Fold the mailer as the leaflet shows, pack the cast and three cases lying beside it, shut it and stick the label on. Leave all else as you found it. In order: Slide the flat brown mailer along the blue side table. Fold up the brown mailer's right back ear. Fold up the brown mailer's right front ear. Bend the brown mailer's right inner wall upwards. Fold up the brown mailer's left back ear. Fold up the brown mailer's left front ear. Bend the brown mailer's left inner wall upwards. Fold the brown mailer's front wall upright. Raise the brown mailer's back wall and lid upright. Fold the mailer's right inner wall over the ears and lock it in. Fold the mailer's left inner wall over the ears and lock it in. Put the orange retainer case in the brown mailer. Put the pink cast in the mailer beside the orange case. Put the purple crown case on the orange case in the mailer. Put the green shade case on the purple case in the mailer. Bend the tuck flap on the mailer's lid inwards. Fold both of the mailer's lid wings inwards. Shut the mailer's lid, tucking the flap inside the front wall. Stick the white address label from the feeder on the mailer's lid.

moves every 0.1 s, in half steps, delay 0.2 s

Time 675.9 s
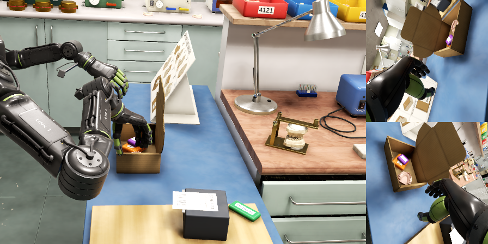C525 R477660533511599491565500576059t515510624i521584625m504583625r487584622l472586609e454623443 L451661641548585521425527560042t515482624i521425625m504425625r487424621l472422609e338644654

R595498464500498500500
R604500472
R607500474
R606500476
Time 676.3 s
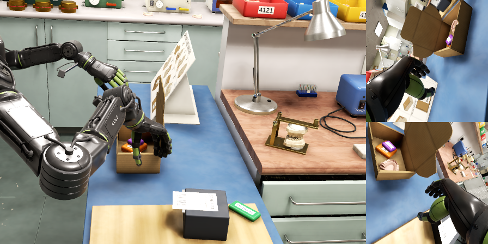C525 R493660525510599491564500577059t515510624i521584625m504583625r487584622l472586609e452618438 L451661641548585521425527560042t515482624i521425625m504425625r487424621l472422609e339644654

R608498477e520502524
R608498477
R606500476
R606502476501498498500
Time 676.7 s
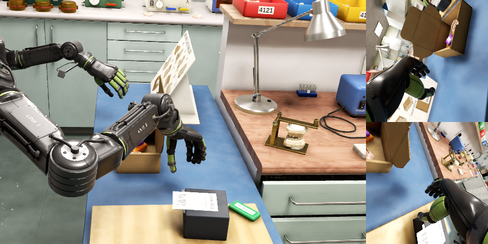C525 R520661520510599491564500577059t515510624i521584625m504583625r487584622l472586609e457619444 L451661641548585521425527560042t515482624i521425625m504425625r487424621l472422609e338644654

R608500477
R608500477
R602508475
R574534473
